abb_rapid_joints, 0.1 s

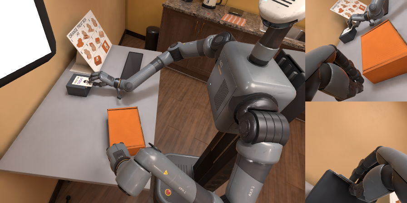R joints 39 45 -67 76 114 53 -45, 736 -248 77, 89 -1 -46, 46 0 89, 0, tips 17 40 123, 24 57 124, 6 57 125, -13 55 121. L joints -3 34 7 129 68 -84 -33, 465 240 159, 9 -13 -99, -53 83 -16, 0, tips 16 -41 123, 24 -52 125, 6 -50 124, -13 -52 121. Torso joints 713. Base. Camera 400 525 804, -4 -69 -73, -99 -7 12
T_ROB_R: MoveAbsJ [38.8,45.3,-67.0,75.5,113.6,52.5,-45.5], vmax, fine, tool0;
T_ROB_R: g_MoveTo 0.1;
T_ROB_R: Set_thumb [16.9,40.4,122.9];
T_ROB_R: Set_index [24.4,56.7,124.1];
T_ROB_R: Set_middle [5.6,57.3,124.7];
T_ROB_R: Set_ring [-13.3,54.9,121.1];
T_ROB_L: MoveAbsJ [-3.3,33.6,6.8,129.0,68.2,-83.8,-33.2], vmax, fine, tool0;
T_ROB_L: g_MoveTo 0.0;
T_ROB_L: Set_thumb [16.4,-40.6,123.1];
T_ROB_L: Set_index [23.9,-51.6,124.6];
T_ROB_L: Set_middle [5.6,-50.2,124.4];
T_ROB_L: Set_ring [-13.0,-51.7,121.3];
Set_torso [713.2];
Set_base [0.0,0.0,0.0];

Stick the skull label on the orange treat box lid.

T_ROB_R: MoveAbsJ [38.8,45.7,-66.8,76.2,114.2,52.3,-45.8], vmax, fine, tool0;
T_ROB_R: g_MoveTo 0.0;
T_ROB_R: Set_thumb [17.9,49.4,119.9];
T_ROB_R: Set_index [23.5,51.6,122.7];
T_ROB_R: Set_middle [5.6,52.0,122.9];
T_ROB_R: Set_ring [-13.3,52.2,120.6];
T_ROB_L: MoveAbsJ [-3.2,33.7,6.8,128.9,68.2,-83.9,-33.1], vmax, fine, tool0;
T_ROB_L: g_MoveTo 0.2;
T_ROB_L: Set_thumb [17.0,-42.7,121.7];
T_ROB_L: Set_index [23.9,-48.5,123.9];
T_ROB_L: Set_middle [5.6,-49.5,124.0];
T_ROB_L: Set_ring [-12.6,-52.5,120.5];
